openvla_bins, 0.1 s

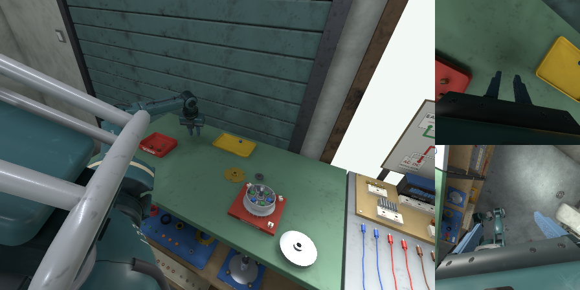R 193 335 82, -4 81 58, 17 58 -80, 110. L -113 -59 1034, 5 63 78, 98 11 -15, 27. Base. Camera 633, 4 -81 -58

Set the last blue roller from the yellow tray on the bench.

128 128 128 128 128 128 255 147 127 131 136 134 129 62 128 128 128
